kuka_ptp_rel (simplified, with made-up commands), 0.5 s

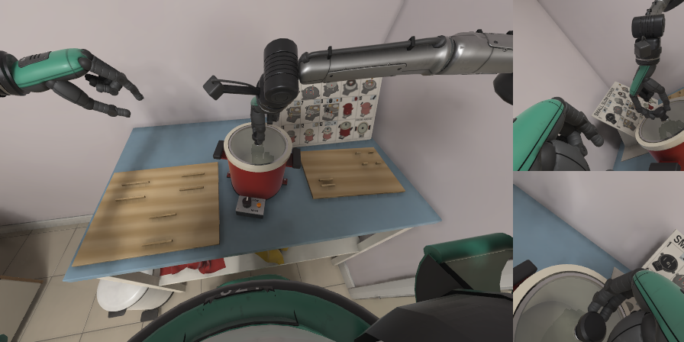R joints 111 43 -104 122 63 -77 87, 459 -80 211, -1 0 -100, 100 -6 -1, 29, tips 15 25 124, 24 69 125, 6 68 125, -9 41 57, -21 41 52. L joints 31 45 2 108 107 -77 -39, 459 188 325, 21 -55 -81, -27 76 -59, 17, tips 15 -25 124, 15 -69 125, 7 -44 74, -10 -40 66, -22 -39 59. Torso joints 314. Base. Head -9 48. Camera 103 -13 513, 61 -10 -79, -16 -99 1

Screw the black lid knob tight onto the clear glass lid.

R: PTP_REL {A1 5.89, A2 -23.43, A3 -7.89, A4 -22.46, A5 26.34, A6 -23.25, A7 52.83}
R: GRIP(13.5)
R: SET_ring({ring_x -0.6, ring_y 2.4, ring_z -1.4})
L: PTP_REL {A1 0.08, A2 0.00, A3 -0.04, A4 -0.03, A5 -0.01, A6 -0.01, A7 0.03}
L: GRIP(16.5)
